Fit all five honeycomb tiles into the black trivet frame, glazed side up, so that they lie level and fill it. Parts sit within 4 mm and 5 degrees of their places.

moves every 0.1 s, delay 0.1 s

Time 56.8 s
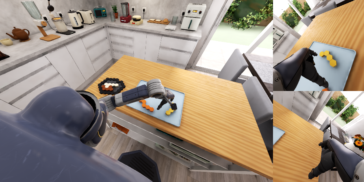C550 R624571294500600500558500581096t515488623i521606624m504606625r487607622l472604602e623563209 L549628333500600500416500446070t515512623i515396624m506457574r490460566l478461559e458615327 E535550

L517509491
L506506496500499500500
hold
hold
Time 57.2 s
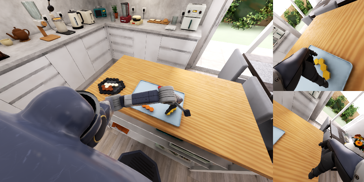C550 R624570294500600500558500581096t515488623i521606624m504606625r487607622l472604602e623563209 L558631329500600501418501443070t515512623i515396624m506457574r490460566l478461559e467614328 E535550

hold
L499499499
hold
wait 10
L498505499500500499500
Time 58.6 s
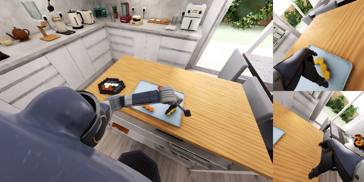C550 R624570294500600500558500581096t515488623i521606624m504606625r487607622l472604602e623563209 L558631329500600501418501443070t515512623i515396624m506457574r490460566l478461559e467614328 E535550

L497511499
L497513499
L498511499
L498508500
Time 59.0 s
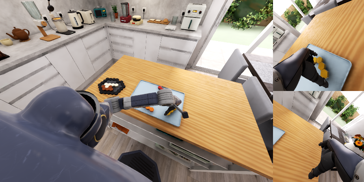C550 R624570294500600500558500581096t515488623i521606624m504606625r487607622l472604602e623563209 L558636328501600501418501443070t515512623i515396624m506457574r490460566l478461559e465616326 E535550

L499505500
L499503499
hold
L499500500
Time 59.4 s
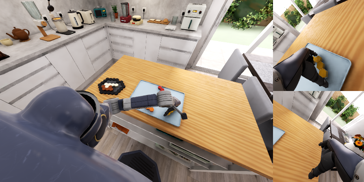C550 R624570294500600500558500581096t515488623i521606624m504606625r487607622l472604602e623563209 L558638328501600501418501443070t515512623i515396624m506457574r490460566l478461559e463617324 E535550

hold
L499500500
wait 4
L498499500
hold
L498500500
hold
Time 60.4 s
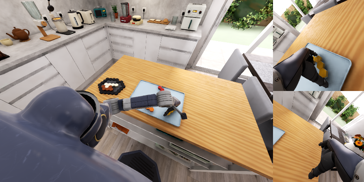C550 R624570294500600500558500581096t515488623i521606624m504606625r487607622l472604602e623563209 L558638329501600501418501443070t515512623i515396624m506457574r490460566l478461559e463618324 E535550

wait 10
Lt500493501i500503501
L500500500t500491501i500505501
Li500505501
Lt500494500i500501500
